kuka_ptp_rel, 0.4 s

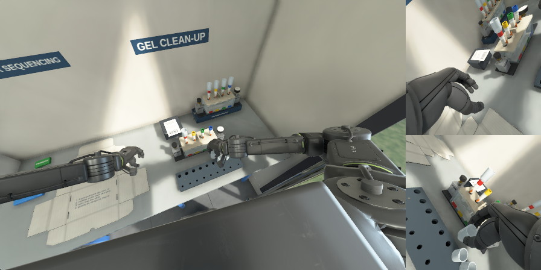R joints 46 57 -89 123 16 -51 60, 397 -139 929, 0 0 -100, 89 46 0, 22, tips 12 20 105, 20 54 106, 5 55 105, -8 34 50, -18 33 46. L joints 85 63 -123 129 20 -48 81, 417 195 984, 0 0 -100, -95 30 0, 28, tips 13 -19 105, 20 -60 106, 5 -60 105, -8 -34 55, -18 -33 50. Torso joints 875. Base. Head -14 56. Camera 122 -17 1533, 54 -13 -83, -24 -97 0

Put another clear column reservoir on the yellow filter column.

R: PTP_REL {A1 10.77, A2 -7.78, A3 2.44, A4 -5.10, A5 13.81, A6 -5.39, A7 -4.94}
R: GRIP(6.7)
R: SET_thumb({thumb_x 0.6, thumb_y 1.2, thumb_z -1.0})
R: SET_index({index_x 0.1, index_y -1.7, index_z -0.4})
R: SET_middle({middle_x 0.0, middle_y -1.1, middle_z 0.0})
R: SET_ring({ring_x 0.9, ring_y 0.9, ring_z -1.1})
R: SET_little({little_x -0.1, little_y 1.1, little_z -1.7})
L: PTP_REL {A1 -0.02, A2 0.01, A3 0.00, A4 0.07, A5 -0.06, A6 -0.07, A7 0.04}
L: GRIP(27.9)
